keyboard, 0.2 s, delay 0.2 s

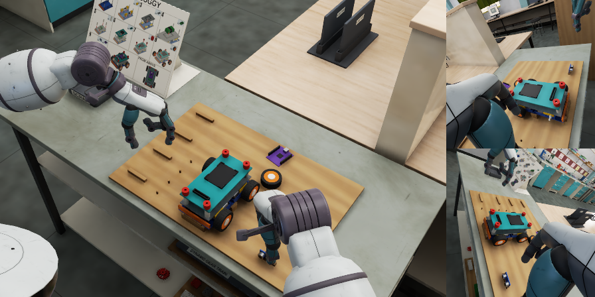R 89 910 601, 0 100 -3, -13 3 99, 47, tips 21 12 153, 21 105 154, 9 54 93. L -191 933 919, 3 98 -17, -99 0 -13, 44, tips 22 -14 153, 21 -102 154, 8 -54 93. Base. Camera 1905, 0 72 69, 100 0 0

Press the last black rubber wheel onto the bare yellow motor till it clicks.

R> x1 L> d51 f6 w3 k4
